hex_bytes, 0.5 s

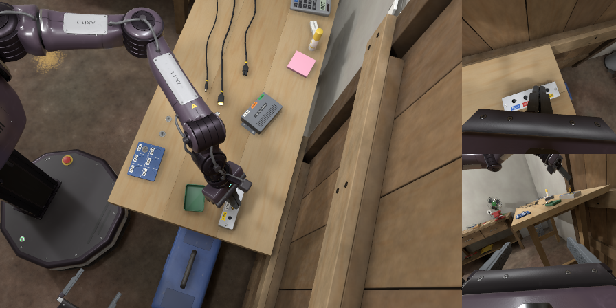R -267 1136 15, 50 10 86, 83 25 -50, 110. L 99 1032 226, 38 87 -32, -64 -1 -77, 1. Camera 1129, 8 94 33, 100 -8 0

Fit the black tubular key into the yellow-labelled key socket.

7FF8027FC8008008000007F591F8E4A2581347CFFF
